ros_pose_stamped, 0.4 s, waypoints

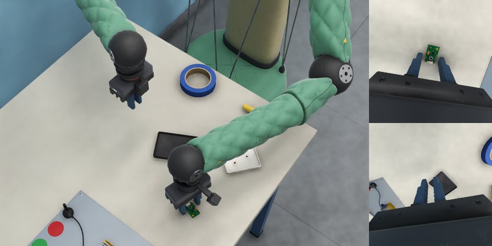R 790 220 165, 0 0 -100, -100 0 0, 14. L 864 482 13, 2 8 -100, 98 -21 0, 38. Camera 1280 828 1261, -41 -36 -84, -67 75 0
right_pose: {position: {x: 0.7900, y: 0.2196, z: 0.1648}, orientation: {x: -0.706, y: 0.708, z: -0.001, w: 0.002}}
right_gripper: {position: 0.0141}
left_pose: {position: {x: 0.8636, y: 0.4817, z: 0.0132}, orientation: {x: -0.778, y: -0.627, z: -0.033, w: 0.026}}
left_gripper: {position: 0.0375}

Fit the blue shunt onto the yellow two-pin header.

right_pose: {position: {x: 0.7899, y: 0.2196, z: 0.1649}, orientation: {x: -0.706, y: 0.708, z: -0.001, w: 0.002}}
left_pose: {position: {x: 0.8634, y: 0.4817, z: 0.0136}, orientation: {x: -0.778, y: -0.627, z: -0.033, w: 0.026}}
left_gripper: {position: 0.0000}
